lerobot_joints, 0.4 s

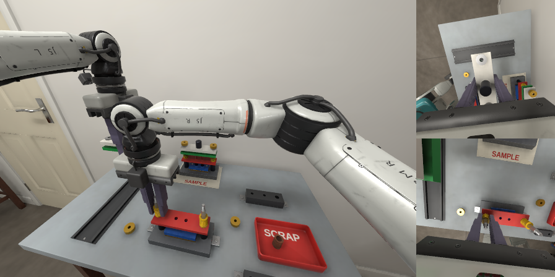R joints 106 2 -92 81 -74 91 -78, 429 56 97, 0 0 -100, -41 -91 0, 21. L joints 123 11 -116 48 -54 98 99, 572 135 214, 0 0 -100, 92 -40 0, 44. Torso joints 234. Base. Camera 161 -20 433, 87 -20 -45, -22 -98 0
{"right_j1.pos": 106.0, "right_j2.pos": 2.2, "right_j3.pos": -91.9, "right_j4.pos": 80.7, "right_j5.pos": -74.0, "right_j6.pos": 91.4, "right_j7.pos": -77.5, "right_grip.pos": 16, "left_j1.pos": 122.6, "left_j2.pos": 10.6, "left_j3.pos": -116.0, "left_j4.pos": 48.1, "left_j5.pos": -54.0, "left_j6.pos": 98.4, "left_j7.pos": 99.2, "left_grip.pos": 34, "t1.pos": 234.3, "forward.pos": 0.0, "left.pos": 0.0, "turn_left.pos": 0.0}

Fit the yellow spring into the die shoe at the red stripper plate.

{"right_j1.pos": 105.4, "right_j2.pos": 2.3, "right_j3.pos": -92.4, "right_j4.pos": 81.2, "right_j5.pos": -74.4, "right_j6.pos": 90.9, "right_j7.pos": -77.3, "right_grip.pos": 34, "left_j1.pos": 123.0, "left_j2.pos": 10.6, "left_j3.pos": -115.8, "left_j4.pos": 48.0, "left_j5.pos": -53.9, "left_j6.pos": 98.8, "left_j7.pos": 99.2, "left_grip.pos": 26, "t1.pos": 234.8, "forward.pos": -0.1, "left.pos": 0.0, "turn_left.pos": 0.0}
